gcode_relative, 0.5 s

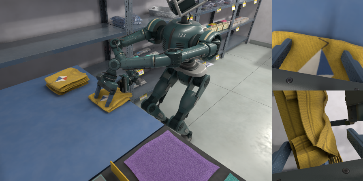R 564 -71 795, 98 22 0, 0 1 100, 107. L 698 -2 824, 51 1 -86, 0 -100 -1, 96. Base. Camera 1086 704 1416, -56 -62 -56, -74 67 0

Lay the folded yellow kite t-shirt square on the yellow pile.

T1 G91 G1 X5.0 Y1.8 Z9.8
T2 G91 G1 X0.0 Y0.0 Z0.0 A0.0 B0.0 C0.0 S95.8
